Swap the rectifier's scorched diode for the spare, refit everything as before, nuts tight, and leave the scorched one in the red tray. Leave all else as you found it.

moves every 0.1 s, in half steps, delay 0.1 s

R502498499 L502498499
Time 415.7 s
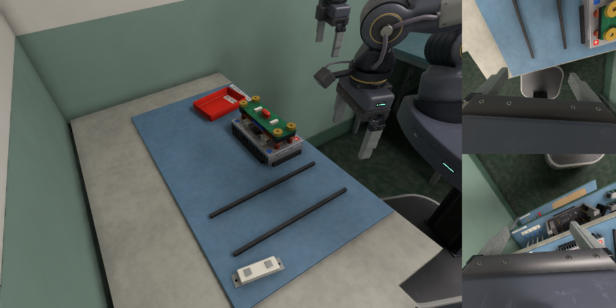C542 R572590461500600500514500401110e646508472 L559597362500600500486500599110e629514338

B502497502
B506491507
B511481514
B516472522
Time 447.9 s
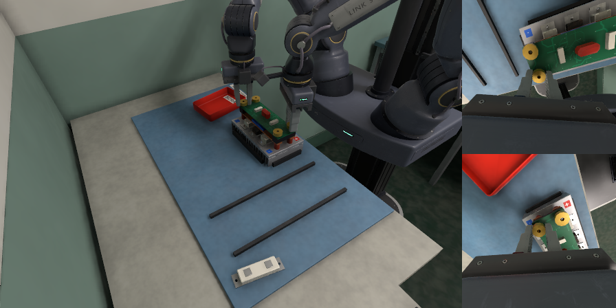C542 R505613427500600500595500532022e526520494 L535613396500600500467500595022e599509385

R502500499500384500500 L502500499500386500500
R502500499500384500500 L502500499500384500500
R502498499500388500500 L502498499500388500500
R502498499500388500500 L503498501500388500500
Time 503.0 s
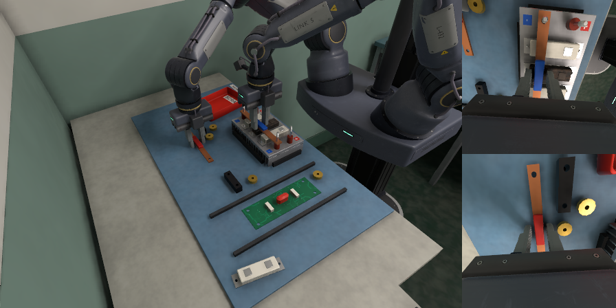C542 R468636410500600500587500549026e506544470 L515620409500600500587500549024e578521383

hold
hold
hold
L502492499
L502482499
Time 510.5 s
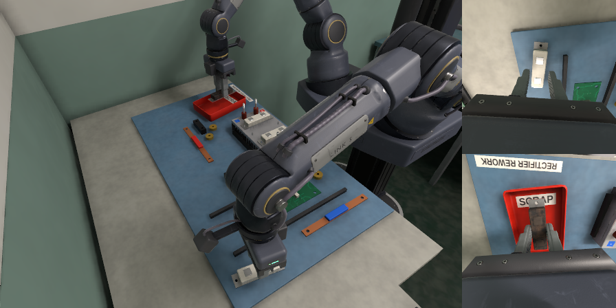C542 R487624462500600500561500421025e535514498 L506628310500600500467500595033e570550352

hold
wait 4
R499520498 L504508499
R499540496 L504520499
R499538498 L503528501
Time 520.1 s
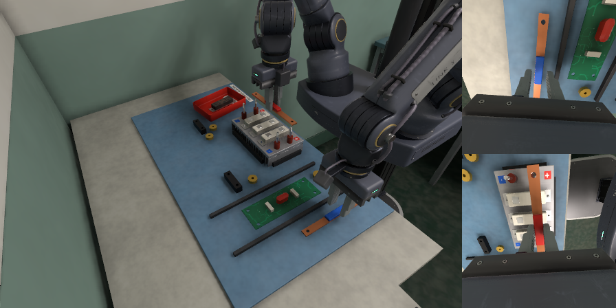C542 R525609414500600500587500549015e535514482 L553630342500600500451500587026e602515365

R501516502 L503522501
R501512502 L501522502
R501510502 L501514502
R501512502 L503508501500498500474
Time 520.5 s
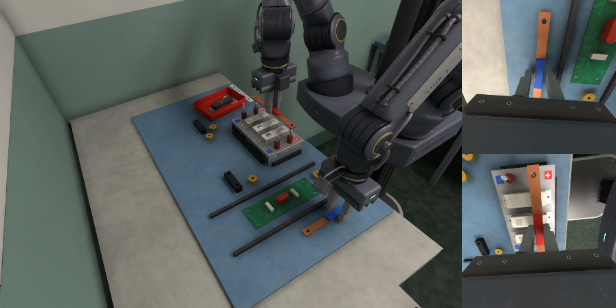C542 R525613414500600500587500549015e534515481 L553634342500600500451500587026e600516364

R503516501
R503522503 L501500502
R501524502
R501522502
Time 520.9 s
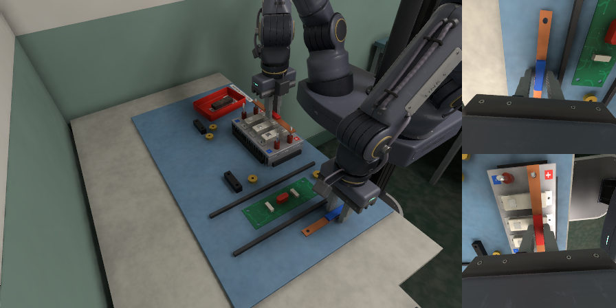C542 R525617414500600500587500549015e532516479 L554636342500600500451500587022e599517364

R503516501
R503508501
R501502502
hold
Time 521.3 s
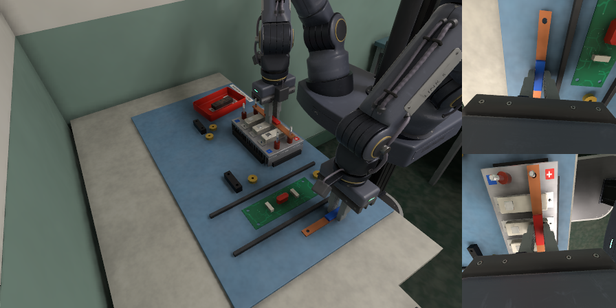C542 R525621414500600500587500549015e531517478 L553636342500600500451500587015e599517364

hold
R501500502500500500511 L503488501
L501474504500502500500
L493448515500510500500
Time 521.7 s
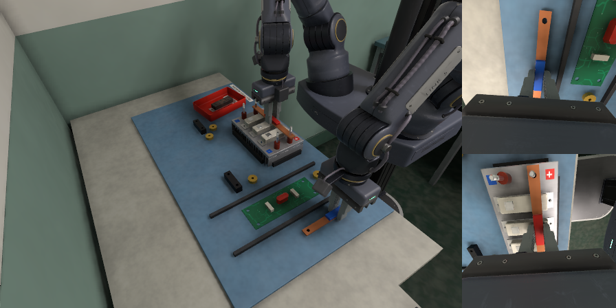C542 R525621414500600500587500549015e531517478 L554633342500600500451500587015e600516365

R501496502 L480424533500522500500
R501482502 L466420562500540500500
R496466501500500500505 L455432583500556500500e510484533
R475450507 L446444600500566500500
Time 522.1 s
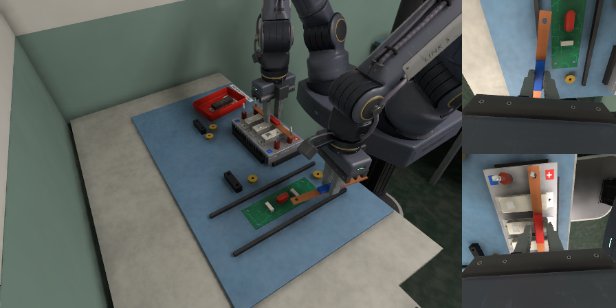C542 R525617414500600500587500549030e532516480 L547618354500600500478500598015e606511371

R446442516 L441456604500570500500
R413458524 L439466609500572500500
R388484532 L440474608500572500500
R378508533 L439480609500572500500
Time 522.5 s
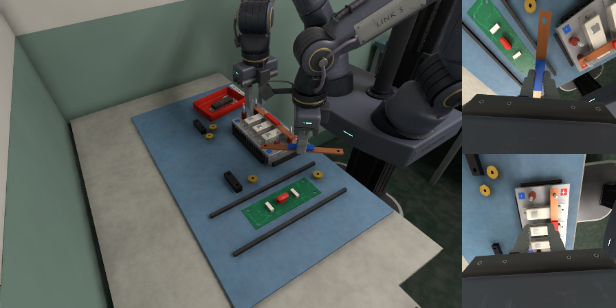C542 R510609418500600500587500549030e532515485 L535610375500600500526500597015e603511375

R380522533 L440486606500572500500
R384536531e446542499 L440490606501572502500
R390546531 L443494603501568502500
R406560527 L456502581500554500500
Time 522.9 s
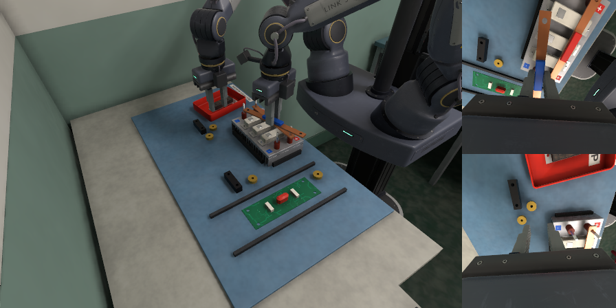C542 R483615425501600500587499549030e522523486 L521608398500600500573500568015e591514380

R422566521 L470508556500538500500
R456554513 L485506529503518501500
R486532503
R501512497 L504496499501500502500
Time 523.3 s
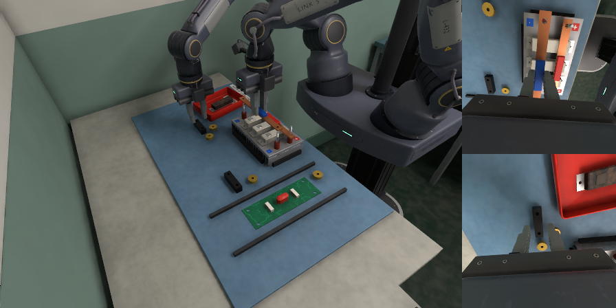C542 R469628429501600500587499549030e512533484 L515609409500600500587500549015e582518384

R504502499
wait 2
R502498499
hold
L504498499
L503498497
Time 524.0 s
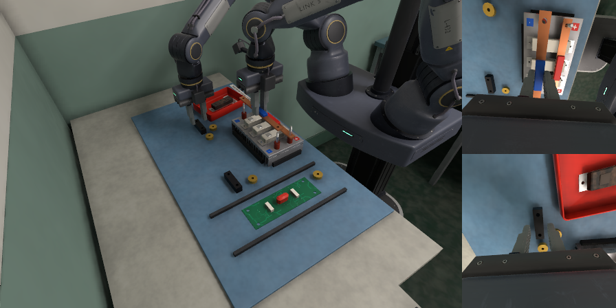C542 R469628429500600500587500549030e512533484 L515609409500600500587500549015e583518384

L503498497
hold
hold
R503508501 L502508499
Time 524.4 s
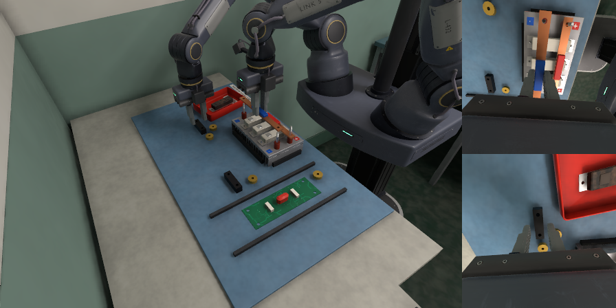C542 R469628429500600500587500549030e512533484 L515609408500600500587500549015e583518384

R503520501 L504516499
R502526499 L504516499
R502524499 L502510499
R503516501 L502510499
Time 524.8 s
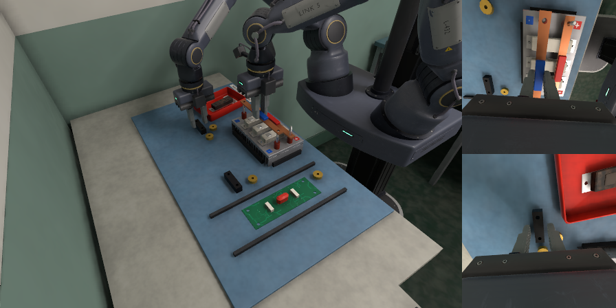C542 R469633429500600500587500549030e511535483 L516612408500600500587500549015e582519384

R502510499500502500470 L502512499
L502516499
L503522501
L504524500
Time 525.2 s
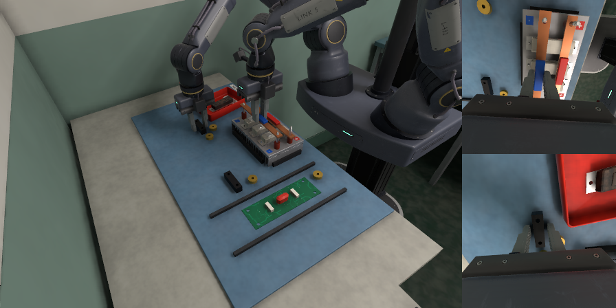C542 R469635429501600500587499549030e510536482 L515616408500600500587500549015e580520384

L504522499
L502516499
L502508499
L502502499
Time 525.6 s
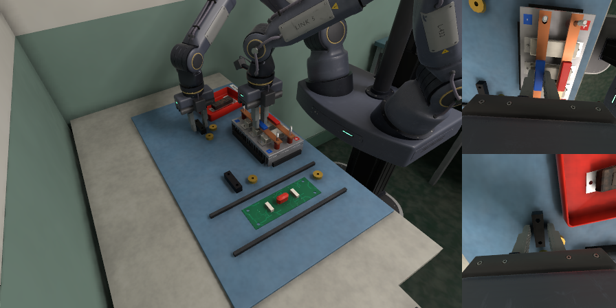C542 R469635429501600500587500549030e510536482 L516620408500600500587500549015e578521384

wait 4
L502500499500500500511
hold
hold
hold
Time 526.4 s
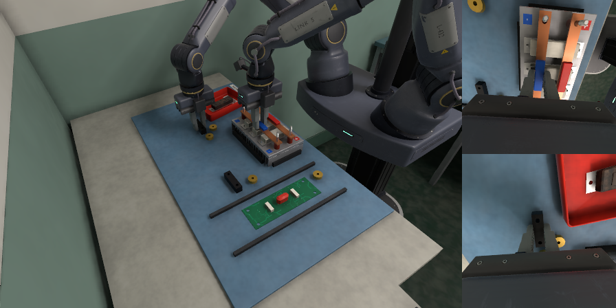C542 R469635429501600500587500549017e510536482 L516620408500600500587500549015e578521384

hold
hold
hold
hold
R503494501 L503488501
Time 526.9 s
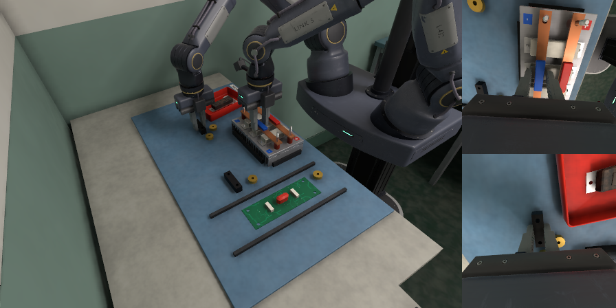C542 R469635429501600500587500549017e510536482 L515621408500600500587500549026e578521384

R503484501 L503474501
R515460501501512502500 L496468489500500500504
R536434499501536502500 L486472469
R561418498500564500500 L475486441
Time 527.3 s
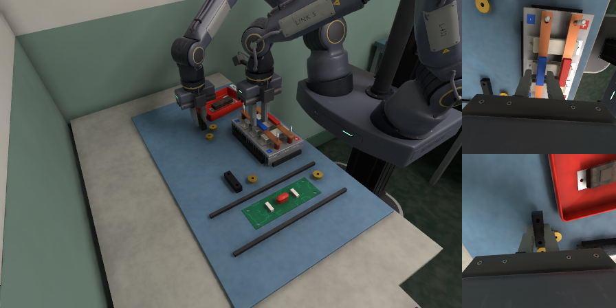C542 R472627429500600500593500537017e515530484 L514615405500600500587500549026e580520383

R584422500500590500500 L463504418
R596432500500602500500 L455522404
R599442501499606498500 L454530402
R597454502499606498500 L456536406
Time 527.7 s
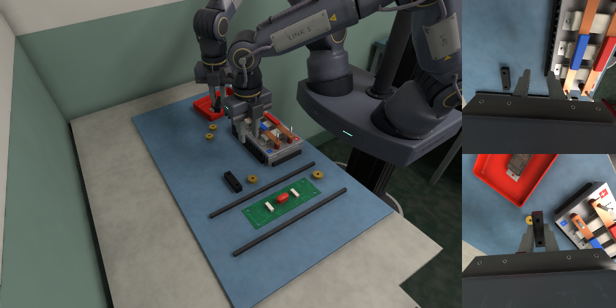C542 R492612429499600500594500465017e531516487 L504619386501600500587499549030e574527375

R597464502502604499500 L456540412
R582480501502588499500 L463538424
R556500502499560498500 L476532449
R533508502499536498500 L488522473
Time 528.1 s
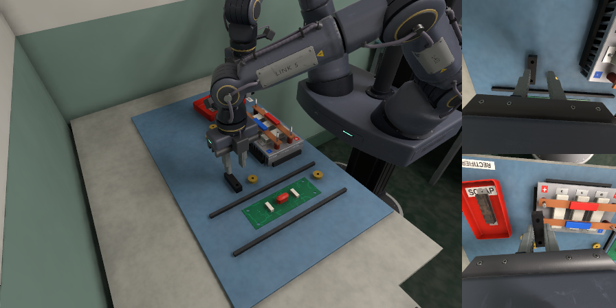C542 R509608430500600500555500416017e542510489 L496627370501600500587499549030e568537369

L496508491
R504500499500502500500
L503498501
hold
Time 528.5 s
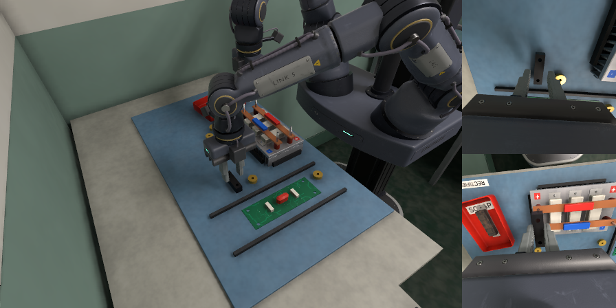C542 R510608430500600500549500413017e542510489 L495628368500600500587500549030e567538369

R501498502
hold
L501498502
hold
R502498499
L503498501
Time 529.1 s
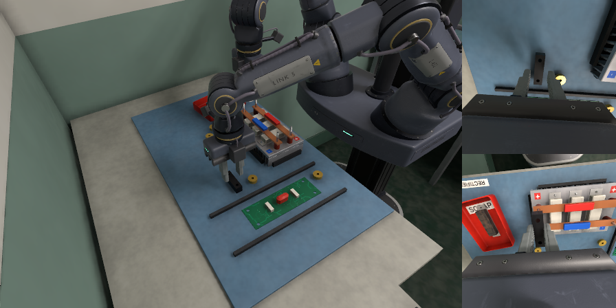C542 R510608430500600500549500413017e542510489 L495628368500600500587500549030e567538369

hold
R503500501 L503500501
R502506499 L503508501
R502514499500502500500 L503518501
R503516501 L500524500
R503512501 L500524500
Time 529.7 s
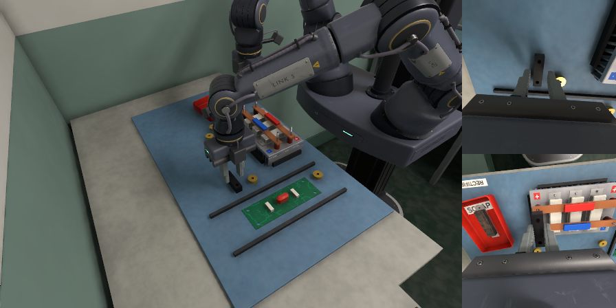C542 R510611429500600500549500413017e541510488 L495631369500600500587500549030e566540369

R503510501 L502516499
R503512501 L503508501500500500470
R502516499 L503504501
R502518499
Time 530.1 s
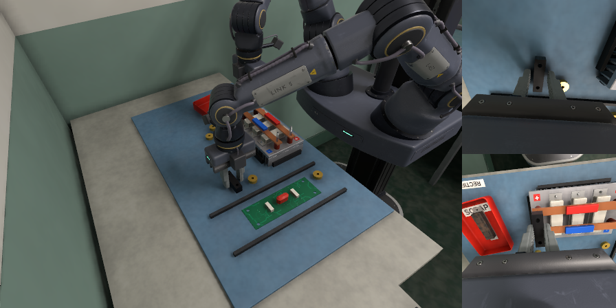C542 R510614430500600500549500413017e540511487 L495635369500600500587500549030e565541369

R501518502
R501518502
R502514499
R502508499
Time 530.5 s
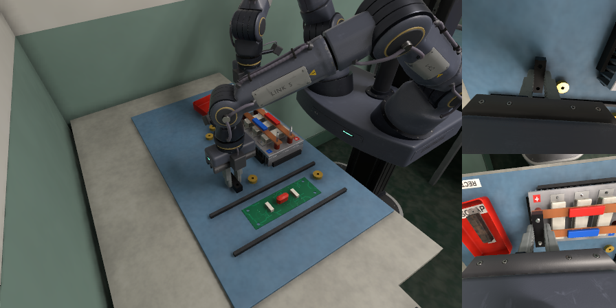C542 R510618430500600500549500413017e538512485 L495635369500600500587500549017e565541369

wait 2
R503498501
hold
R503498501500500500513
L502488499
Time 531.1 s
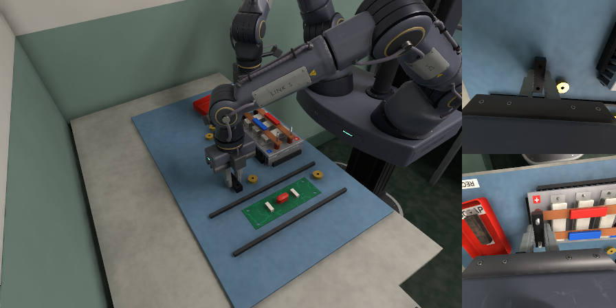C542 R510619430500600500549500413017e538512485 L495635369500600500587500549017e565541369

L505474502501496502500
L523448517501470502500
R502496499 L547424534500440500500
R503480501 L570414548499416498500
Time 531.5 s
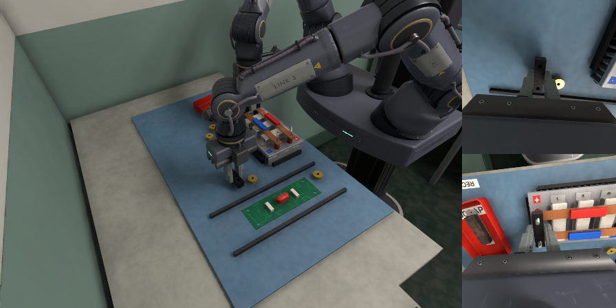C542 R510619430501600500549500413030e538512485 L498627371499600500579500562017e571532371

R500464500499498503500 L583420556499398498500
R490454495501488502500 L588432558500392500500
R474456488500472500500 L589440560502390499500
R449482479500446500500 L584456558501394497500
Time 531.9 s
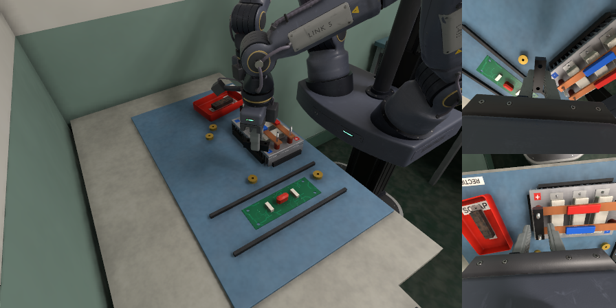C542 R508611429500600500555500416030e540511487 L516611383499600500513500599017e589515381

R429514469500424500500 L576474553501404497500
R418540465500416500500e424548463 L552498536500434500500
R418556465500412500500 L531512520500462500500
R421564468500416500500 L514512508501484497500
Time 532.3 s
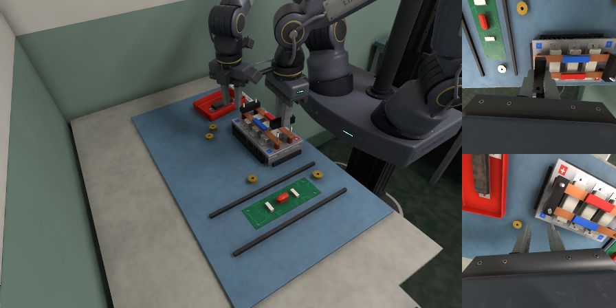C542 R492615422500600500591500459030e525521480 L530607392499600500455500589017e598509387

R429566469501422502500
R451554478499446503500
R472540487498466501500
R488520496498484501500
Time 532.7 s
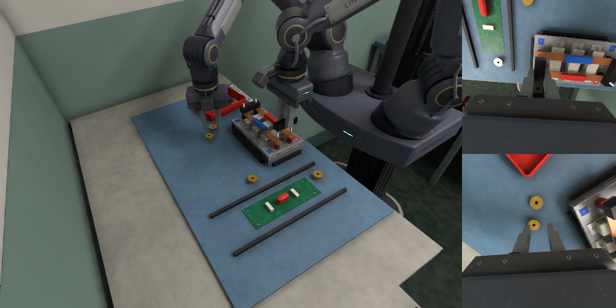C542 R479628416501600500600499507030e514532474 L531608393500600500451500587017e598509387

hold
hold
hold
R502506499501500502500 L500508500
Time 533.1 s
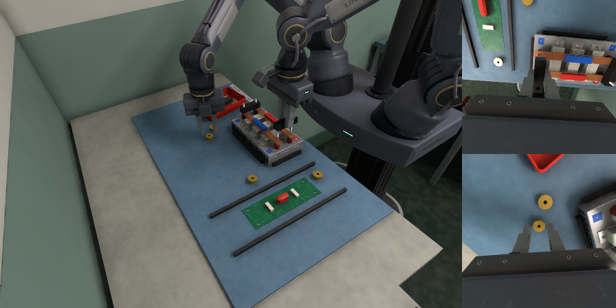C542 R478630416500600500599500512030e514533474 L531608393500600500451500587017e598509387

R502516499501498502500 L501516502
R502520499 L503516501
R503518501 L502512499
R503514501 L502510499
